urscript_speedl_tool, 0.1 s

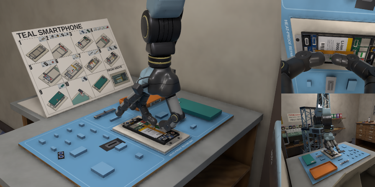R 48 403 775, 0 100 0, -75 0 67, 10, tips 0 -18 158, 30 124 157, 0 16 160, -30 124 157. Camera 1308, 0 37 93, 100 0 0

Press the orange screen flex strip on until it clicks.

speedl(in_tool([-0.001, 0.000, 0.012, 0.00, 0.01, 0.03]), a=5)
rq_move(238)
set_thumb([0.000, 0.000, 0.000])
set_index([0.000, 0.000, 0.000])
set_middle([0.000, 0.000, 0.000])
set_ring([0.000, 0.000, 0.000])
